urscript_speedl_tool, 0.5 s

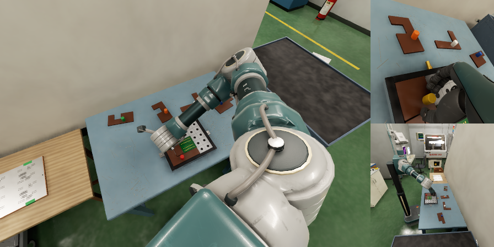R -61 681 341, -6 100 -1, 33 3 94, 34, tips 15 22 124, 23 71 125, 7 71 125, -10 41 65, -22 39 59. Base. Head -44 58. Camera 726, 0 85 53, 100 0 0

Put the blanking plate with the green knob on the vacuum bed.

speedl(in_tool([0.002, 0.000, -0.038, 0.00, 0.00, 0.00]), a=5)
rq_move(165)
set_thumb([0.000, 0.000, 0.000])
set_index([0.000, 0.000, 0.000])
set_middle([0.000, 0.000, 0.000])
set_ring([0.000, 0.000, 0.000])
set_little([0.000, 0.000, 0.000])
set_base([0.000, 0.000, 0.000])
set_head([0.00, 0.00])
